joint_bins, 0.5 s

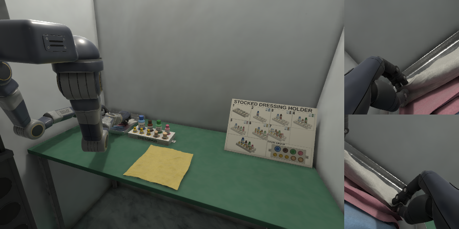R joints -36 30 11 50 -75 -23 77, 665 45 34, 58 7 -81, 81 5 59, 0, tips 13 41 123, 25 49 125, 6 57 123, -10 43 56, -22 42 51. L joints 18 25 -14 60 53 -16 -49, 693 237 43, 58 -7 -81, -80 9 -59, 0, tips 16 -41 122, 23 -56 124, 6 -55 124, -10 -43 56, -22 -42 51. Torso joints 599. Base. Camera -319 -621 541, 89 29 -36, 32 -95 3

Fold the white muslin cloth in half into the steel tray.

128 128 128 128 128 128 128 0 128 128 128 128 128 128 128 128 128 128 128 128 128 128 128 97 123 168 141 37 114 203 0 128 128 128 128 128 128 128 128 128 128 128 128 128 128 128 128 128 128 128
